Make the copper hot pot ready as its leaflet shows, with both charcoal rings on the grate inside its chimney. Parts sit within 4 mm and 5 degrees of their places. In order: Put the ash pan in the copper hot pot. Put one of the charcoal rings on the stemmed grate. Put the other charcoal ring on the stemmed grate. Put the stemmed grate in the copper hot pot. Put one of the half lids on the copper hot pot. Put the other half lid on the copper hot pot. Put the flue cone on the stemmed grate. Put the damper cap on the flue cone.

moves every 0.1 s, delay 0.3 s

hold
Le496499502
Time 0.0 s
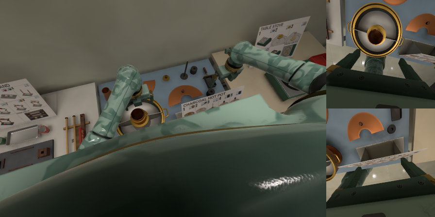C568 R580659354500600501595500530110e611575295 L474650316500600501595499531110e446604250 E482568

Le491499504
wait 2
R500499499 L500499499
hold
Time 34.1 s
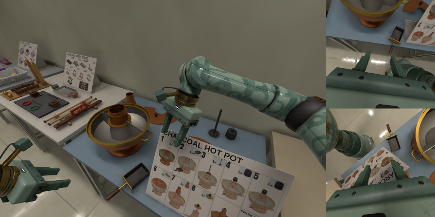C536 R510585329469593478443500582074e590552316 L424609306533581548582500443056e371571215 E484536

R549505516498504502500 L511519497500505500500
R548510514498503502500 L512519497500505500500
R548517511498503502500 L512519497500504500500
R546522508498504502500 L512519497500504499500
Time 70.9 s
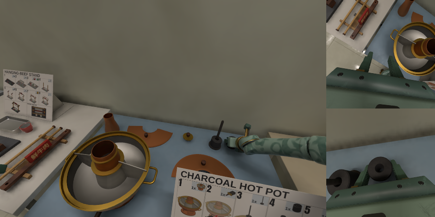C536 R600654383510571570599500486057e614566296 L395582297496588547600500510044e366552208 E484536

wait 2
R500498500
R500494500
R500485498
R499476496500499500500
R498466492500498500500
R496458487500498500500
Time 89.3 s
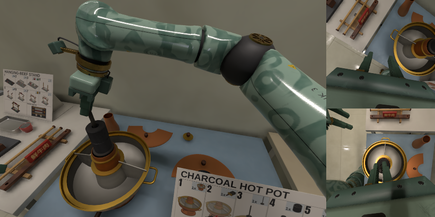C536 R448557326458591499497500600012e541520317 L395582297496588547600500510044e366552208 E484536

hold
hold
hold
R500500499
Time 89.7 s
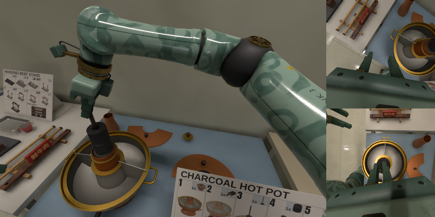C536 R448559326458591499497500600012e541521317 L395582297496588547600500510044e366552208 E484536

R500504499
R500512498
R501520499
R501528499
R500532498499501499500
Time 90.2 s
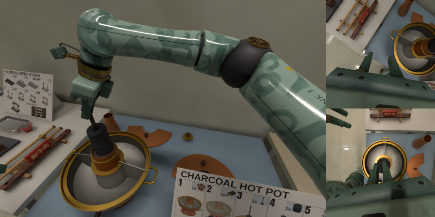C536 R448560326458591499497500600012e541522317 L395582297496588547600500510044e366552208 E484536

R500535498
R500534498500500499500
R501533499
R501532499
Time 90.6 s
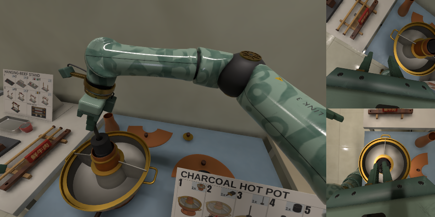C536 R447573326458591499498500600012e542529319 L395582297496588547600500510044e366552208 E484536

R501528498e498514501
R501522498e498509500
R501514498
R501509499
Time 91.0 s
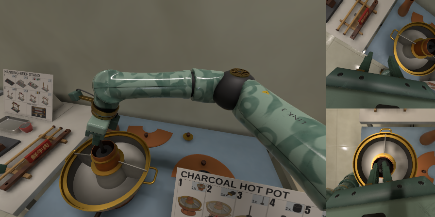C536 R447589326459591499498500600012e541538320 L395582297496588547600500510044e366552208 E484536

R501504499
hold
R500500499
hold
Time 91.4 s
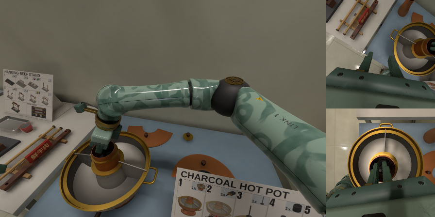C536 R447597326459591499498500600012e541542320 L395582297496588547600500510044e366552208 E484536

hold
R501498500
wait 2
R500498499
R500499499500500500520
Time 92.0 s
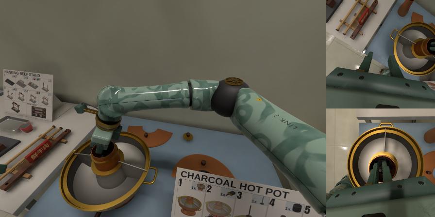C536 R447598326459591499498500600012e541542320 L395582297496588547600500510044e366552208 E484536

hold
hold
hold
hold
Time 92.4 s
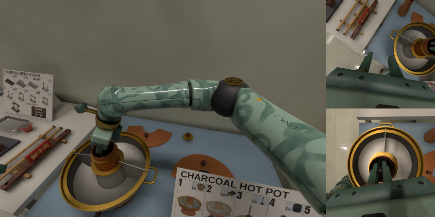C536 R447598326459591499498500600014e541542320 L395582297496588547600500510044e366552208 E484536

R501498499
R501496499
R502487500
R504477500
R505472500
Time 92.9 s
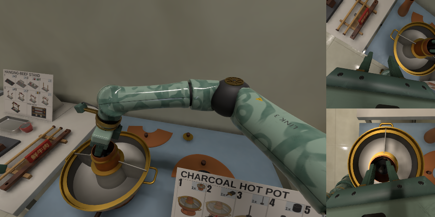C536 R447597326459591499498500600032e541542320 L395582297496588547600500510044e366552208 E484536

R505471500500500499500
R504478499
R502489499
R501496500
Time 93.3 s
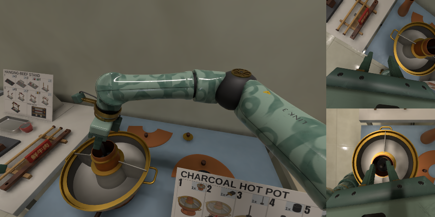C536 R448587326459591499498500600032e543537321 L395582297496588547600500510044e366552208 E484536

hold
R500499500
hold
hold
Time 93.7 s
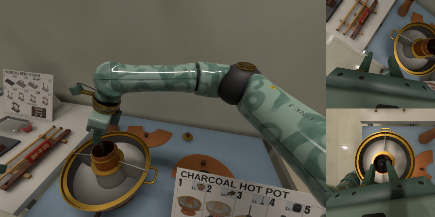C536 R449583326460591499498500600032e543534320 L395582297496588547600500510044e366552208 E484536

R503501500500501500500
R509503501
R520508504500502498500
R532513507500504496500
R542517509500505495500
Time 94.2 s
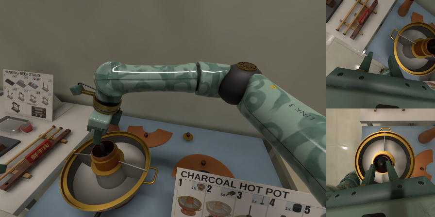C536 R450583326460591499498500600032e544534320 L395582297496588547600500510044e366552208 E484536

R547519510500506494500
R550521511500506493500
R551520511499506494514
R551520510499506494500
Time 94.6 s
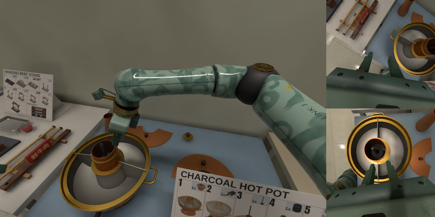C536 R465589329465594502505500600032e554535322 L395582297496588547600500510044e366552208 E484536

R550521510499506493500e534501495
R549521510499506493500
R549520510499506494500
R550520510498506494500
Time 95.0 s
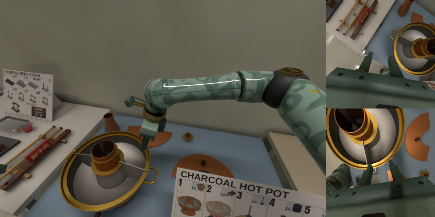C536 R487599334474596504514500599046e571537322 L395582297496588547600500510044e366552208 E484536

R551520511498506494500
R550520510498506494500
R549520509499506494500
R549520510499505493500
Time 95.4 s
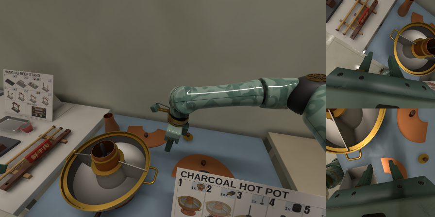C536 R509608339483598504523500597046e585539318 L395582297496588547600500510044e366552208 E484536

R550520510498506494500
R548519509498506494500
R545518509498505494500
R534513507499504496500
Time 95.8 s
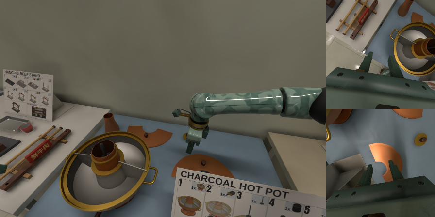C536 R532617344492600503532500595046e597543313 L395582297496588547600500510044e366552208 E484536

R523508504499503497500
R511504502
R503501500
hold
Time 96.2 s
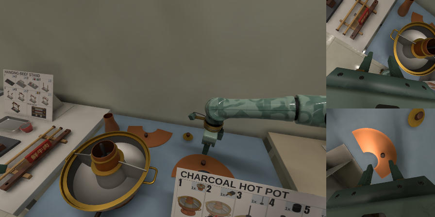C536 R549624347499600500539500592046e605546308 L395582297496588547600500510044e366552208 E484536

hold
hold
R500500500
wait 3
R500502499
R500507499
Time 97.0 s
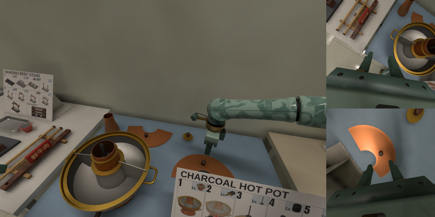C536 R551625347500600500539500592046e606546307 L395582297496588547600500510044e366552208 E484536

R500517500500501500500
R500527500e495509503
R500535500500501500500e491513505
R500539502
R500537501501501500500
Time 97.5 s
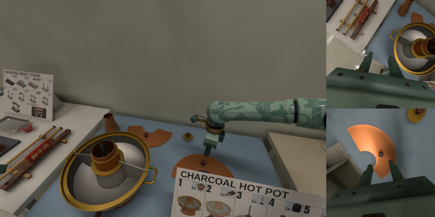C536 R551629348500600500540500592046e605548308 L395582297496588547600500510044e366552208 E484536

R500532500
R500524500
R500516500
R500509499
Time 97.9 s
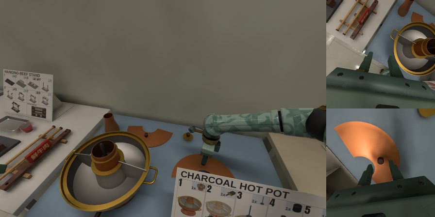C536 R551646348500600499541500591046e600555310 L395582297496588547600500510044e366552208 E484536

R500504499
R500501500
R500500500
hold
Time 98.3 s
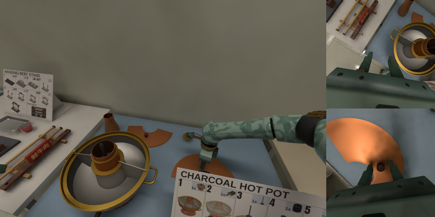C536 R551654348500600500541500591046e598560310 L395582297496588547600500510044e366552208 E484536

R500500500500500500460
R500500500500500500460
R500499499500500500463
hold
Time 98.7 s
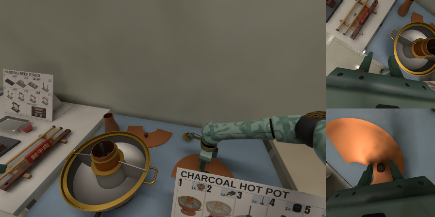C536 R551654348500600500541500591046e598560310 L395582297496588547600500510044e366552208 E484536

R501499500
hold
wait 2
R500498499
R500494498
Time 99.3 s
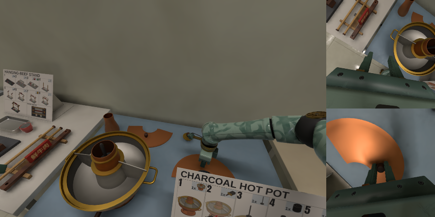C536 R551654348500600500541500591021e598560310 L395582297496588547600500510044e366552208 E484536

R499485499500501500500
R498475499500502500500
R497463498500504500500
R495455497500507500500
R493450497500509500500e507473499
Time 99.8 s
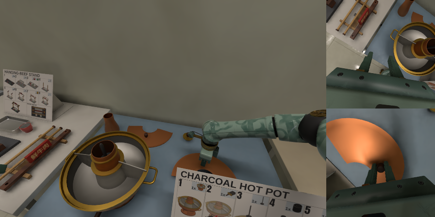C536 R550650348500600500542500591021e599558310 L395582297496588547600500510044e366552208 E484536

R492449497499510500500e505473499
R492447496499510500500e505474498
R491446496500510500500e504474498
R491447496500511500500e502475498
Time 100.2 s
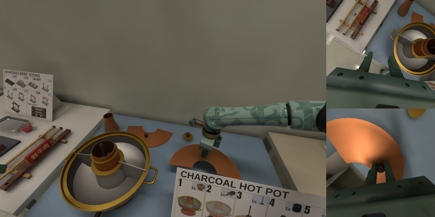C536 R548630347500600501552499585021e603549309 L395582297496588547600500510044e366552208 E484536

R492447496499511500500e500474498
R492447496499510500500e497473499
R491448496500510500500
R492453497500510500500
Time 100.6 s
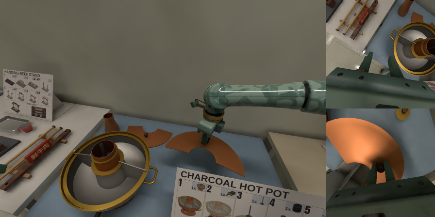C536 R544607345500600501566500575021e605538308 L395582297496588547600500510044e366552208 E484536

R494461497500508500500
R496474498500505500500
R497486500
R498494500500501500500
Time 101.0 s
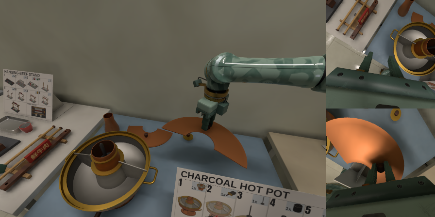C536 R541586343500600500576500565021e604526307 L395582297496588547600500510044e366552208 E484536

hold
hold
hold
B501502503
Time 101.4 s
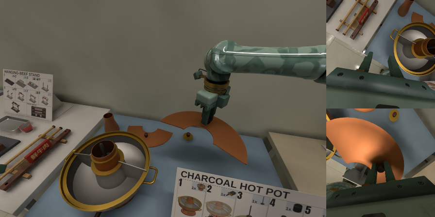C536 R540581343500600500578500562021e603522307 L395582297496588547600500510044e366552208 E484536

B505506513
R499498500 B510512526
B515518538
B519523548
B521526554
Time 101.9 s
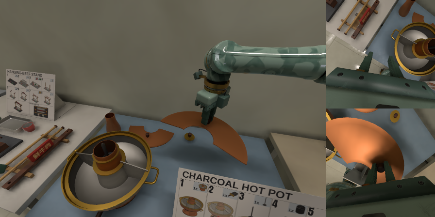C536 R540581343500600501578500562021e602523307 L395582297495588547600500510044e365552208 E484536

B523529559
B523529560
B521527556
B519525551
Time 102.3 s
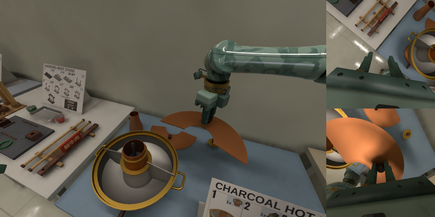C536 R540581343500600500578500562021e602522306 L395582297496588547600500510044e366552208 E484536

B516520541
B512514529
B506507515
hold
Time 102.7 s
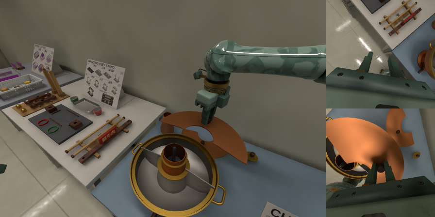C536 R540581343500600500578500562021e603522306 L395582297496588547600500510044e366552208 E484536

hold
hold
hold
E498501
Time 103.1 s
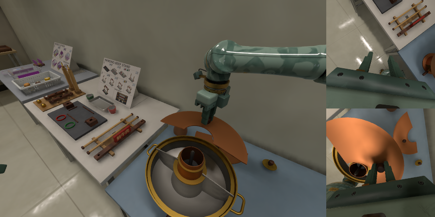C536 R540581343500600500578500562021e603522307 L395582297496588547600500510044e366552208 E484536

E485514
E464533
E451545
E457539
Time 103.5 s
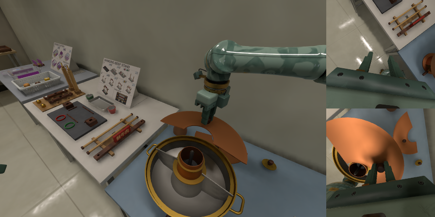C536 R540581343500600500578500562021e603522307 L395582296496588547600500510044e366552208 E484536

hold
hold
hold
hold
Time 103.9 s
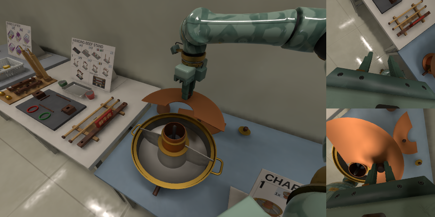C545 R521577349500600500567500574021e588519324 L385579279488588545597500526044e371549187 E474545

hold
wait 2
R501499502
R503501505
R507506514
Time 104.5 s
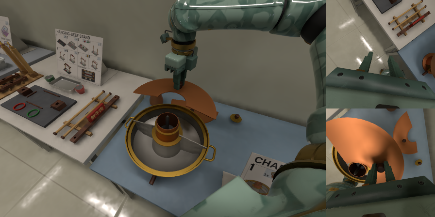C547 R516577350500600500564500577021e584518328 L383578275486588545595500530044e373548183 E472547

R511512523
R513520525499500500500
R512526522499500499500
R505530507
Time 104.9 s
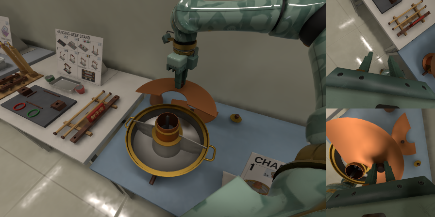C547 R518579355500600500564500577021e585520328 L383578275486588545595500530044e373548183 E472547

R498532490
R492529477500500500500
R490522473
R492513478
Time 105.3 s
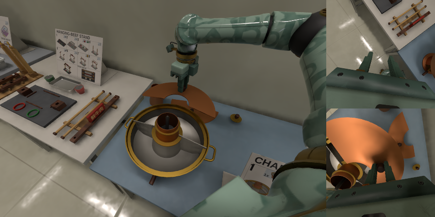C547 R521592361501600499564500577021e584526329 L383578275486588545595500530044e373548183 E472547

R495506486499500499500
R497502493
hold
hold
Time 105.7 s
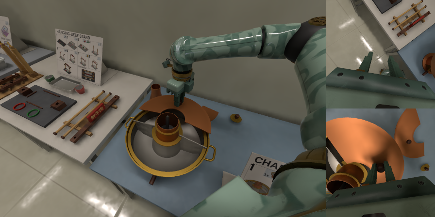C547 R518601352501600499564500577021e584530330 L383578275486588545595500530044e373548183 E472547

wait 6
R500499499
hold
hold
hold
R498499497501500500500
R497499493502500500500
R495501488503499499500
